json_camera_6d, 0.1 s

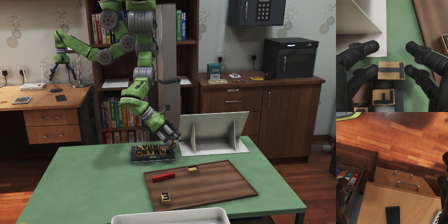R -657 -213 1808, -2 97 23, -91 8 -40, 126, tips 18 -74 147, 18 74 147, -18 74 147, -18 -74 147. L 31 113 1211, 71 65 27, 5 34 -94, 33, tips 18 25 147, 18 -24 146, -18 -26 147, -18 26 147. Base. Camera 619, -2 -94 -35
{"right": {"position": [-0.657, -0.213, 1.808], "rotation": [0.407, 0.222, -0.886, -0.913, 0.078, -0.400], "gripper": 0.126, "thumb": [0.018, -0.074, 0.147], "index": [0.018, 0.074, 0.147], "middle": [-0.018, 0.074, 0.147], "ring": [-0.018, -0.074, 0.147]}, "left": {"position": [0.031, 0.113, 1.211], "rotation": [0.705, -0.677, -0.209, 0.045, 0.337, -0.940], "gripper": 0.033, "thumb": [0.018, 0.025, 0.147], "index": [0.018, -0.024, 0.146], "middle": [-0.018, -0.026, 0.147], "ring": [-0.018, 0.026, 0.147]}, "base": [0.000, 0.000, 0.000]}

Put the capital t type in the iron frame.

{"right": {"position": [-0.657, -0.213, 1.808], "rotation": [0.407, 0.221, -0.886, -0.913, 0.078, -0.400], "gripper": 0.126, "thumb": [0.018, -0.074, 0.147], "index": [0.018, 0.074, 0.147], "middle": [-0.018, 0.074, 0.147], "ring": [-0.018, -0.074, 0.147]}, "left": {"position": [0.018, 0.127, 1.231], "rotation": [0.702, -0.686, -0.190, 0.082, 0.343, -0.936], "gripper": 0.034, "thumb": [0.018, 0.025, 0.147], "index": [0.018, -0.025, 0.147], "middle": [-0.018, -0.021, 0.145], "ring": [-0.018, 0.020, 0.145]}, "base": [0.000, 0.000, 0.000]}
